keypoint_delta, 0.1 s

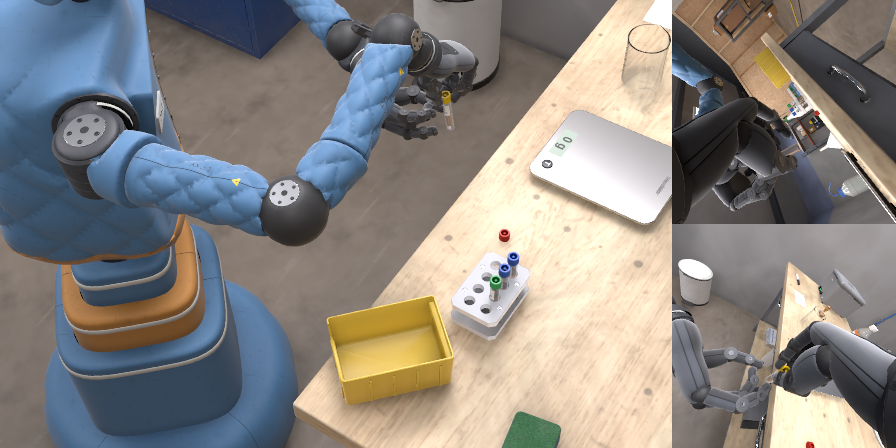R 79 1268 1256, 0 100 0, 79 0 62, 6, tips 17 35 123, 24 55 124, 6 59 123, -14 43 56. L 63 1329 1268, 92 0 -38, 38 0 92, 14, tips 17 -24 123, 26 -70 125, 6 -40 107, -15 -70 121. Camera 1409, -6 78 62, 100 7 0

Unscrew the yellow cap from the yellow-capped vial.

R500500500504500503495500496t503529487i499490496m500481489r500500500 L500500500498500496502500504t500501500i500500500m500503496r500500500
